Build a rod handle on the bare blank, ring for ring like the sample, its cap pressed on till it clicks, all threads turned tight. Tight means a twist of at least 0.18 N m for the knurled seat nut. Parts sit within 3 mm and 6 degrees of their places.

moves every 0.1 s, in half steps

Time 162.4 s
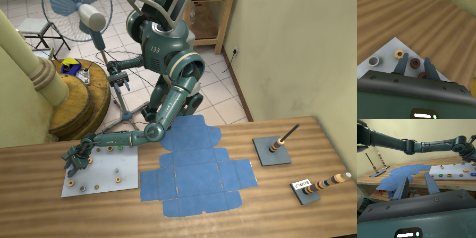C557 R429702425546500411411500454042e450727527 L369730320438564455440500580042e478685351

L498514501
L497526502
L498530504
L498522501
hold
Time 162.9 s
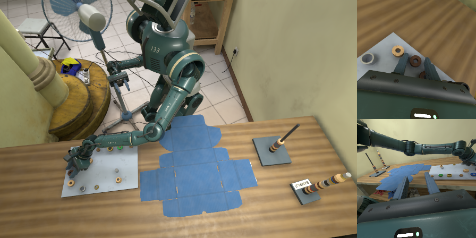C557 R429702425546500411411500454042e450727527 L369736321438564454440500580042e476687353

L500504500
hold
L500500500500500500481
hold
hold
hold
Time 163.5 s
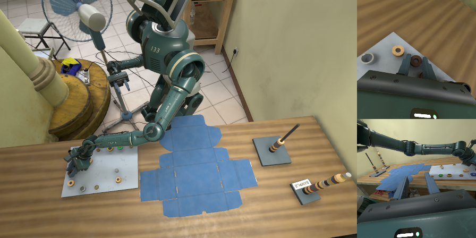C557 R429702425546500411411500454042e450727527 L369736321438564454440500580030e476687353

hold
hold
L500490500500500500492
L500474500
L503448498501498497500
L511424495504494495500
